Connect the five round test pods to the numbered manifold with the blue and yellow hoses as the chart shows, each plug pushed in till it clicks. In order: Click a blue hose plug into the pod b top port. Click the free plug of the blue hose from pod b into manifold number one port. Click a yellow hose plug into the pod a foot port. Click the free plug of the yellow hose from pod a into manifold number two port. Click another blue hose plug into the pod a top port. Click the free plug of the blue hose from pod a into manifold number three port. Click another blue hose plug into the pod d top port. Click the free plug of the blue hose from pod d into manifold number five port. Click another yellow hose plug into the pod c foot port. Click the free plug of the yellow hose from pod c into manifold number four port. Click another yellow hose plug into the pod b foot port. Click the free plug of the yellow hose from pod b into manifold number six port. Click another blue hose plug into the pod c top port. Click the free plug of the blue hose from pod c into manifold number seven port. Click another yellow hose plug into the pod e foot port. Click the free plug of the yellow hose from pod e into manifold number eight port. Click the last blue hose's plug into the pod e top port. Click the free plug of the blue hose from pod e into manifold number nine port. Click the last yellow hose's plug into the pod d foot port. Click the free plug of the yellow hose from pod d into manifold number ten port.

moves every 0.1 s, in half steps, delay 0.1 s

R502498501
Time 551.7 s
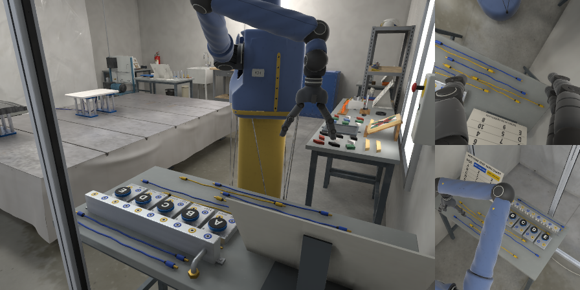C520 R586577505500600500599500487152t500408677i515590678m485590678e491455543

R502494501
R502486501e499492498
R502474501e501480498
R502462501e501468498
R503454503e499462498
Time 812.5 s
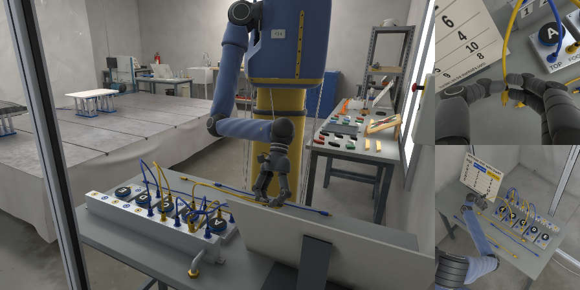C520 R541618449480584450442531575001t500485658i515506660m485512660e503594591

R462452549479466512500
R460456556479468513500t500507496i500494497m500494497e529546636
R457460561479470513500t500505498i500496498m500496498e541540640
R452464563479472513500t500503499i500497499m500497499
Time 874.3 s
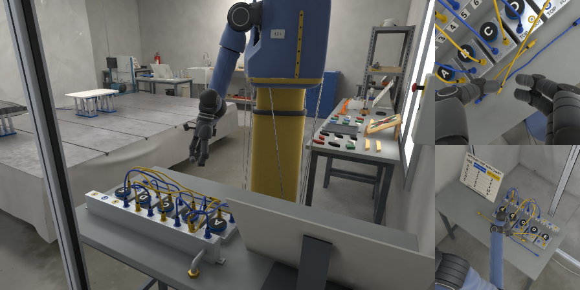C520 R486613504483597482474513596024t500476658i515523660m485523660e490600633

R555580469518528490500
R536584481519524494500
R521576488515520495500
R509554497509512497500
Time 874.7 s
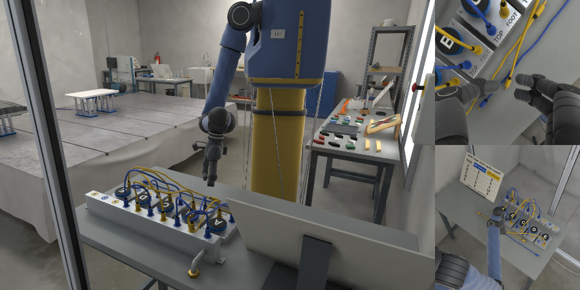C520 R494630499486599497493502600024t500476658i515523660m485523660e493600624

R504532501
R503514503
hold
hold
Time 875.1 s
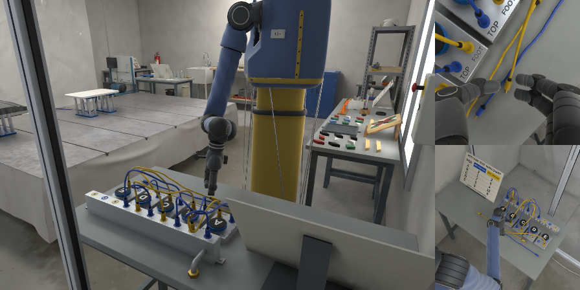C520 R495635499487599499495500600024t500476658i515523660m485523660e495600624

hold
R501506502500510500500
R500516506500520500500
R499522509499526498500
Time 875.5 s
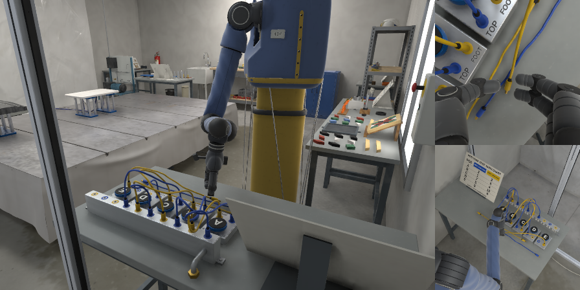C520 R494637499487599500501500600024t500476658i515523660m485523660e494600624

R499524509499524498500
R500528506499516498500
R501532504
R503528501
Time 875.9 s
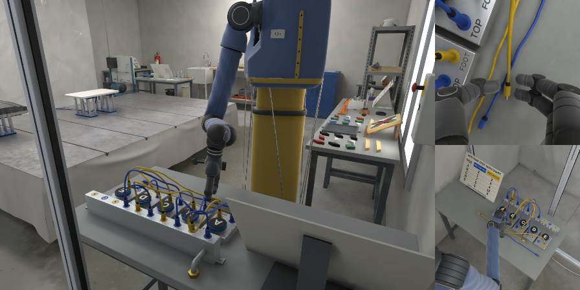C520 R494643500489599501513500599024t500476658i515523660m485523660e497601625

R503518501
R503506501
hold
hold
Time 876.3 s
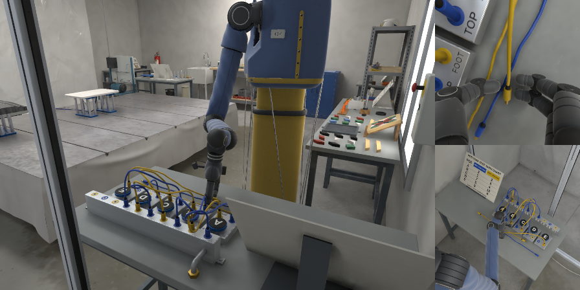C520 R494646500488599501513500599024t500476658i515523660m485523660e498602625

Rt500505500i500496500m500496500
Rt500506500i500495500m500495500
Rm500495500
Rt500503500i500495500m500495500
Rt500502500i500495500m500495500
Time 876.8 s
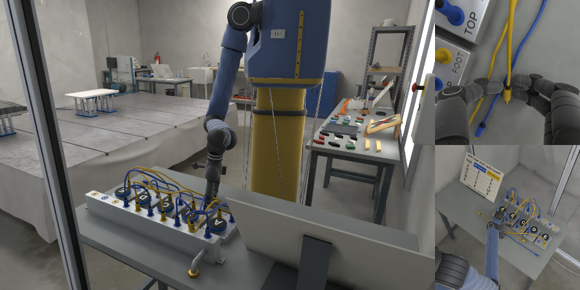C520 R494646500488599501513500599014t500482658i515518660m485518660e498602625

Rt500502500i500495500m500495500
Rt500503500i500495500m500495500
Rt500504500i500495500m500499500
Rt500499500i500495500
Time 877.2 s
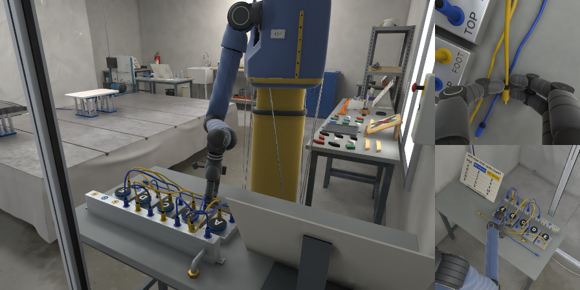C520 R494646500488599501513500599006t500484659i515512660m485514661e498602625

Ri500495500m500501499
Ri500495500
Ri500495500
Ri500495500
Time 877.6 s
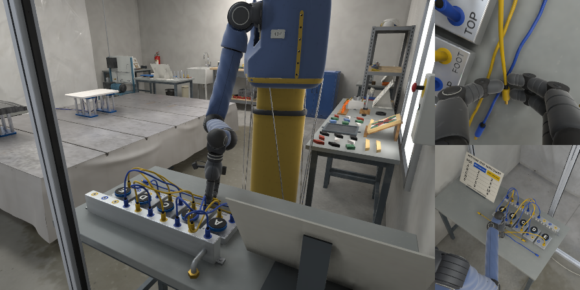C520 R494646500488599501513500599007t500482659i515507661m485515660e498602625

Rt500504499i500499499m500498500
Rt500507497i500497497m500495498
Rt500510495i500495496m500493497
R501496502t500510495i500493496m500493497
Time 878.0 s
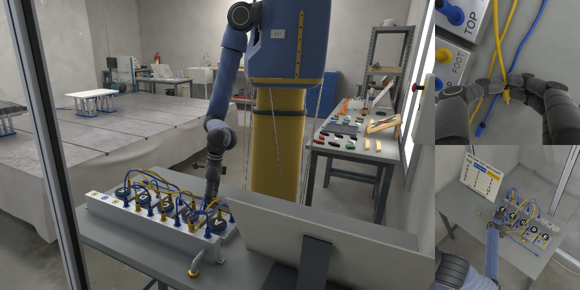C520 R494646500488599501513500599003t500484659i515506660m485514660e498602625

R497486503
R495472504496500501500m500493497
R489456506485496505500
R486448509472492512500
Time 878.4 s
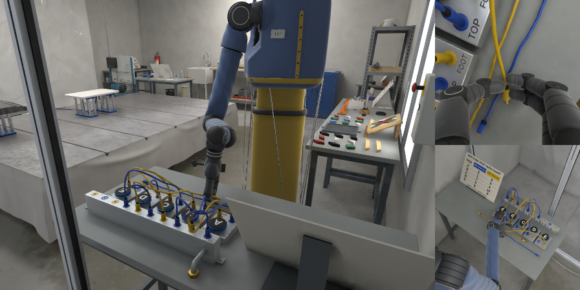C520 R492641501487599497512505599002t500485659i515506660m485513660e496601628

R485444511467490513500t500509495
R487446513464488512500
R485448511465488514500
R486450509465490514500i500493496
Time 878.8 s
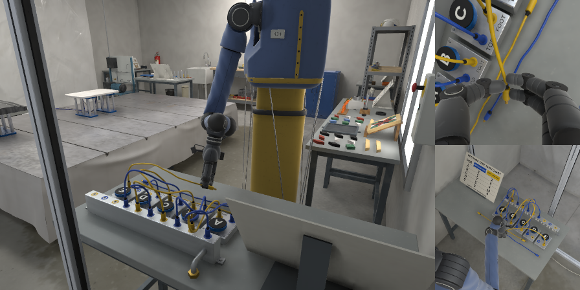C520 R489631502480594472503529596002t500485659i515506660m485513660e495602643

R484448510465490516500
R483448512465488516500
R482448515466488518500
R480450517466490518500e665516575
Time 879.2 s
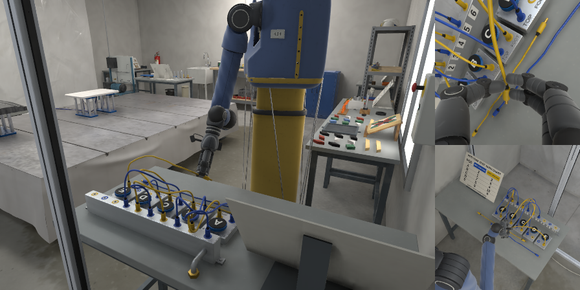C520 R485620503475582449491551586002t500485659i515506660m485513660e510604658

R475450519465490520500e653504572
R468456524465490520500e644496569
R458464527465488520500e586488574
R451472529465488520500e520480584
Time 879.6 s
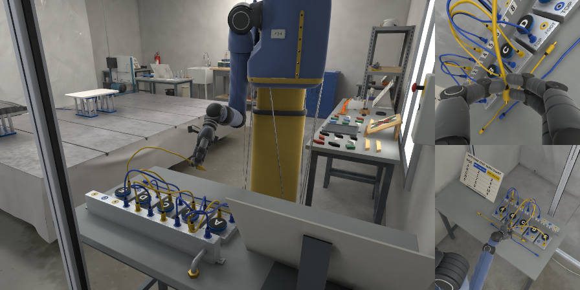C520 R478610507470564430477567571002t500485659i515506660m485513660e536604672

R442480528467488522500e470476591
R438486528468488524500e449474587
R431492521469488525500
R426498512469488525500
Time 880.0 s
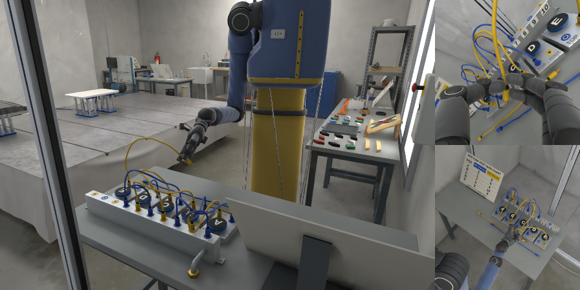C520 R464607511468542415460575553002t500485659i515506660m485513660e528600689

R423504497471490527500m500492497
R419508485476490529500
R415510474480492534500
R414510466482492536500e430500473
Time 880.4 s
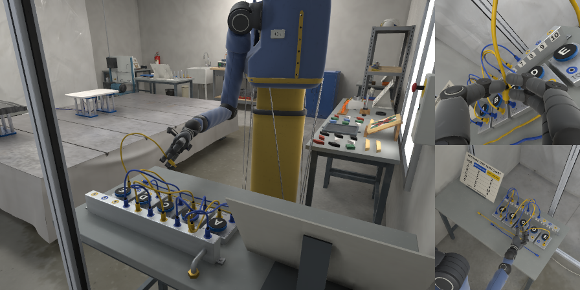C520 R447607508468520407442573536002t500485659i515506660m485513660e517598690

R414506459487494536500i500493496e425500460
R417500454494496538500e424500452
R426496449498498539500e431502445
R435494446505500539500e435500444
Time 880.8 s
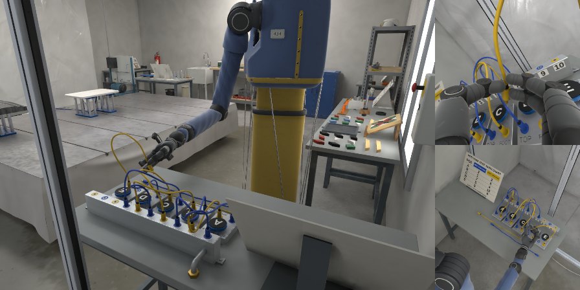C520 R430608498468506405423557529002t500485659i515506660m485513660e502598681

R445496443508502537500e438498441
R454500440510502537500
R464506443512502536500
R468508443514502535500
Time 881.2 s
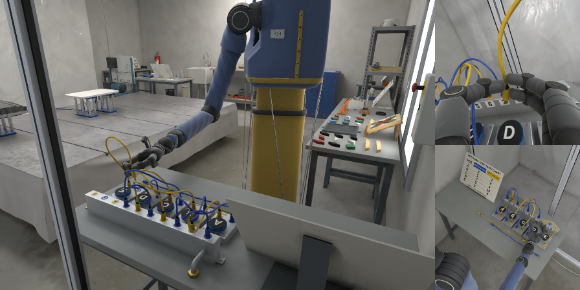C520 R419609486467502406411532532002t500485659i515506660m485513660e490598669

R473510446517502537500
R476510449518502534500
R478510448516502528500
R478510448511502520500e466494444
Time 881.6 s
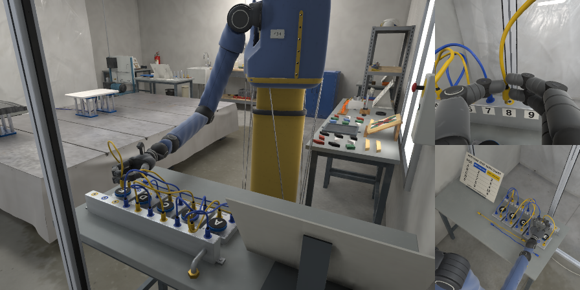C520 R413612474465504407407506536002t500485659i515506660m485513660e482597658

R486508458506502511500
R489504474
R496500489
R501496496
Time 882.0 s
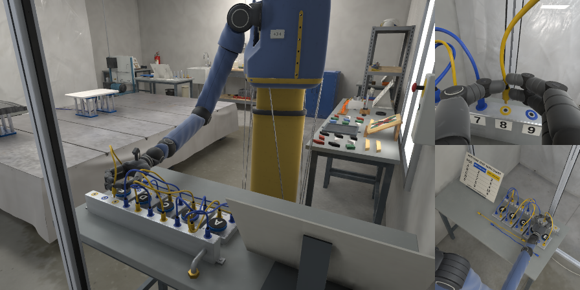C520 R411614468464505407407500537002t500485659i515506660m485513660e480596651

hold
hold
R501500504506500494500
R501504508511500490500
